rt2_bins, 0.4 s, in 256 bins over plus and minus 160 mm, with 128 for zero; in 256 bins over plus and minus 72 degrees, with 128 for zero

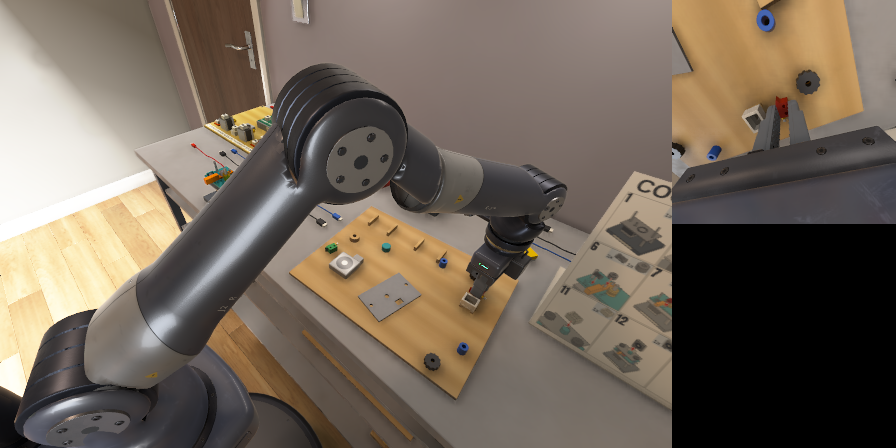R 555 -315 32, -1 0 -100, 97 -23 -1, 14. Base. Camera 99 -297 522, 60 44 -67, 59 -81 0

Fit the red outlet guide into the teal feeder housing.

0 126 136 156 128 128 125 239 128 128 128
